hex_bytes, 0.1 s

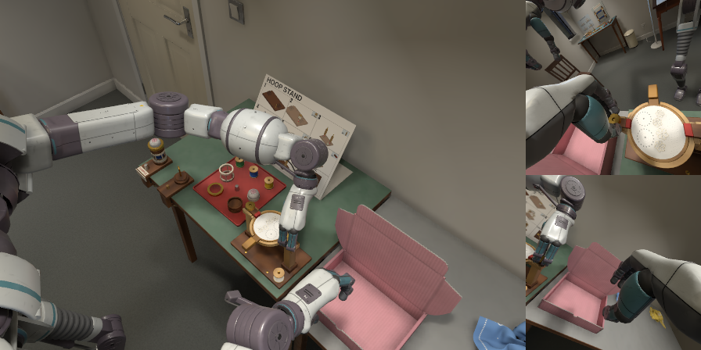R 111 841 369, 31 94 15, 70 -33 64, 56, tips 21 20 153, 30 96 155, 6 96 154. L 51 983 631, -1 100 0, 23 1 97, 21, tips 22 -37 153, 33 -78 154, 9 -78 154. Base. Camera 1164, -2 75 66, 100 3 0

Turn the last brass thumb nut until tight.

80080080080080080088E8008008008008008008008008007F57FA80380A807A3DF3C800800800800800800800800800800800800
